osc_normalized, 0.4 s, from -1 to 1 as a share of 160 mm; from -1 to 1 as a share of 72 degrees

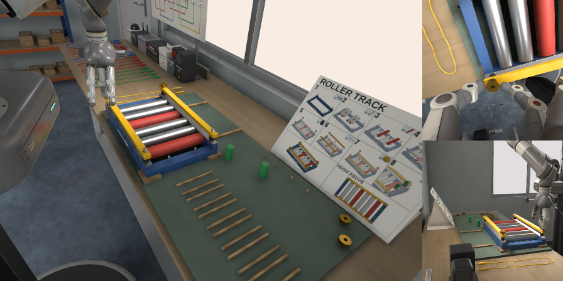R 202 526 945, 0 0 -100, 0 -100 0, 33, tips 0 -29 176, 30 125 157, 0 27 178, -30 125 157. Base. Camera 341 -391 1363, 24 78 -58, 97 -24 8

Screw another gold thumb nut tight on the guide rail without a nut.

[0.000, 0.000, 0.000, 0.000, 0.000, -0.019, 0.71, 0.000, 0.033, 0.000, 0.000, 0.000, 0.000, 0.000, -0.038, 0.001, 0.000, 0.000, 0.000, 0.000, 0.000, 0.000]
